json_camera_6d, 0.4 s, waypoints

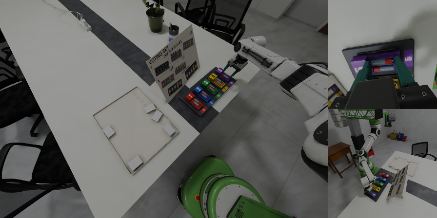R 459 -258 782, -6 35 93, 68 70 -22, 55. Base. Head -42 65. Camera 658, 0 -42 -91
{"arm": {"position": [0.459, -0.258, 0.782], "rotation": [0.730, -0.621, 0.284, 0.680, 0.700, -0.218], "gripper": 0.055}, "base": [0.000, 0.000, 0.000], "head": [-0.733, 1.136]}

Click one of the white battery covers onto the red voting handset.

{"arm": {"position": [0.452, -0.261, 0.761], "rotation": [0.730, -0.622, 0.285, 0.681, 0.700, -0.217], "gripper": 0.055}, "base": [0.000, 0.000, 0.000], "head": [-0.733, 1.134]}
